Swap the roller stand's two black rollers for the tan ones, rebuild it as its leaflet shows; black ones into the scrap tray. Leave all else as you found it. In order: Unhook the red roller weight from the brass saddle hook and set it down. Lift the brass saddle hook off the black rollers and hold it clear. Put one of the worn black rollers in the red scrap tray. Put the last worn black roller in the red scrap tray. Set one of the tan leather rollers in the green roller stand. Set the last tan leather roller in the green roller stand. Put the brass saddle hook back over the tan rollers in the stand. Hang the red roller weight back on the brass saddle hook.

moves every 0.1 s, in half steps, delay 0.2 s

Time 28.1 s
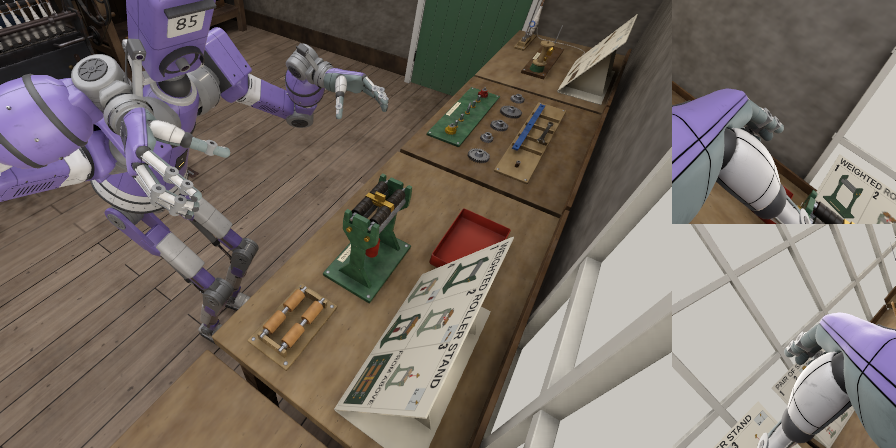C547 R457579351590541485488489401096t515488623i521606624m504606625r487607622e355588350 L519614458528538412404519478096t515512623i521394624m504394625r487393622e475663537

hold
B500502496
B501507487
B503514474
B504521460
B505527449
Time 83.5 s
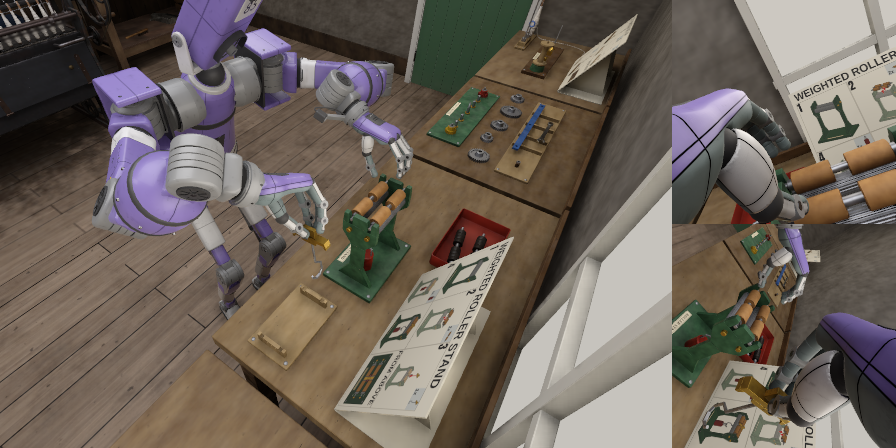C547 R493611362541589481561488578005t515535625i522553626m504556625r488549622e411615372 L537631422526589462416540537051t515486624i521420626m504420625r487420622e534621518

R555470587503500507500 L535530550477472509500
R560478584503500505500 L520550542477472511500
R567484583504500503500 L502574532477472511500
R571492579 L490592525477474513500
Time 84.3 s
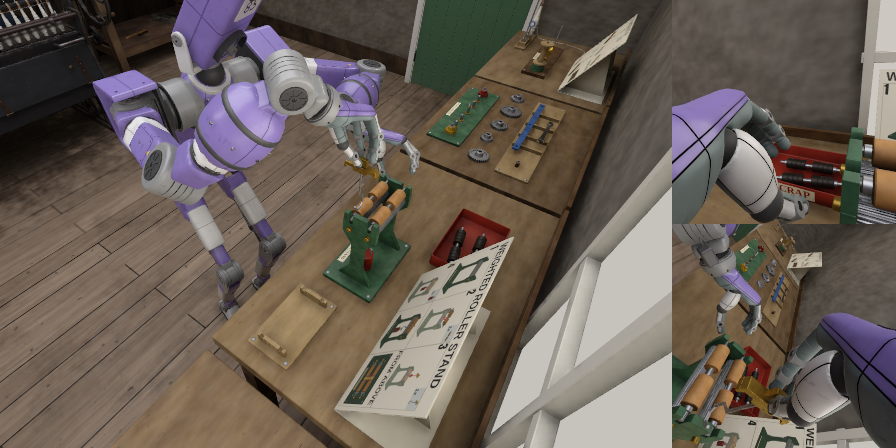C547 R519603397533593484563490577005t515535625i522554626m504556625r488549622e435605386 L545653439531578445405530489051t515486624i521420626m504420625r487419622e530634533

R527566529501500497500t502510497m500499500 L471600509477476513500e487556486
R514576515 L466594498477474511500e485566474
R505584506 L456578481476472509500e483574446
R505580506 L446558461477472507500e472588423
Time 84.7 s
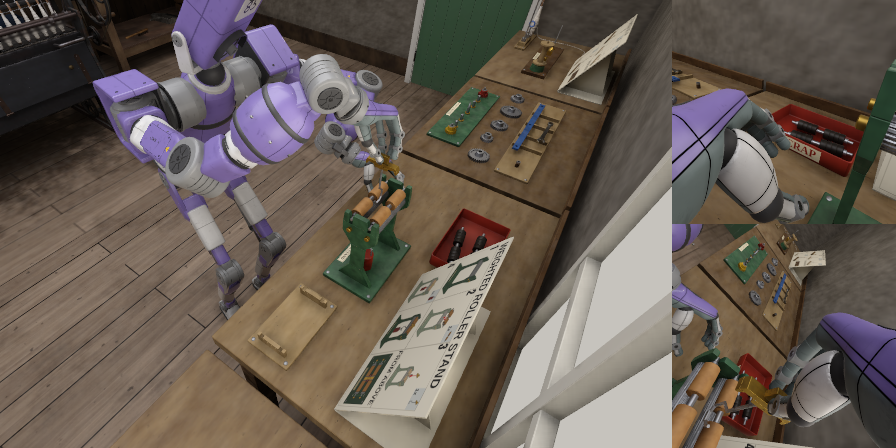C547 R528614406534593484563490577005t515536625i522554626m504556625r488549622e438613387 L539675441534571438407517468051t515486624i521420626m504420625r487419622e527646531

R505570506 L436534440479472503500e451608402
R503556505 L426514424480472501500e408636391
R501532502 L424500419481474498500e359650395
R499512503 L428498424484474499500e340628401
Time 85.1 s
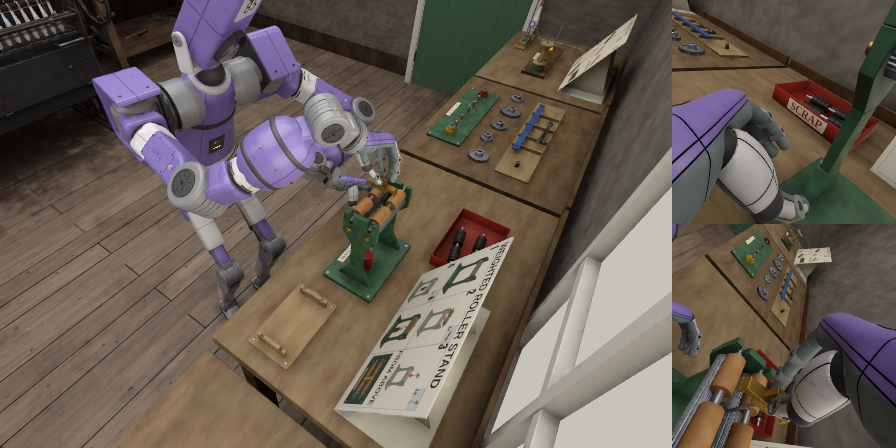C547 R529629407534593485563490577005t515536625i522554626m504557625r488549622e436623386 L528685432544562435415506449051t515486624i521420626m504420625r487419622e516668512

L442496439488476497500e369576416
L457494452489484496500e413534435
L476498474495492498500e455514466
L491500491
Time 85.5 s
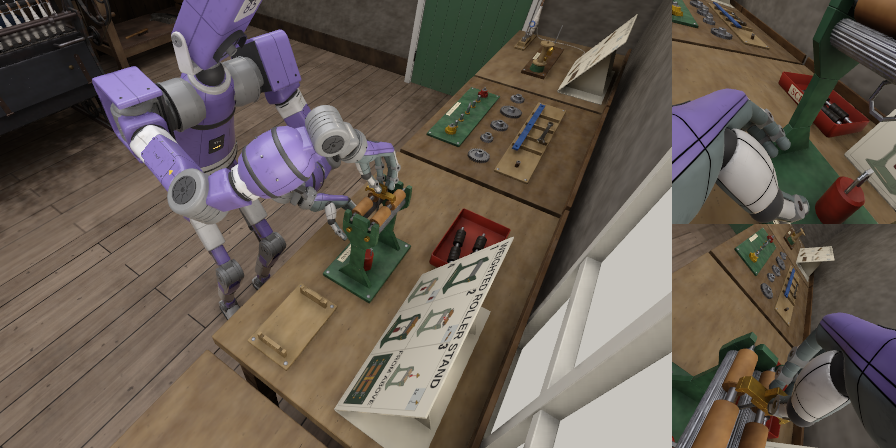C547 R529632408534593485563490577005t515536625i522554626m504557625r488549622e436624386 L515684417556555438425501434051t515486624i521420626m504420625r487419622e489686494

R500498500
hold
hold
hold
